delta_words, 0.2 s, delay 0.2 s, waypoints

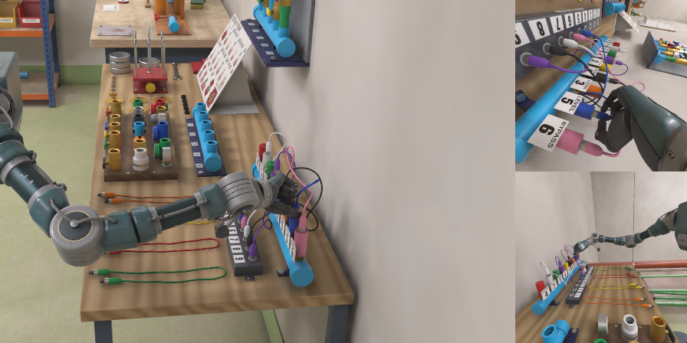R 134 763 1355, 85 50 15, -17 -1 99, 5, tips 14 35 105, 18 63 109, 6 46 63, -10 43 55, -22 42 51. Base. Camera 915, 2 44 90, 100 -5 0

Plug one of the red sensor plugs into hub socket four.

R right 0 tipaway 0 open 9t502493501i500503499m500499509r500498508l501498506 B500500500
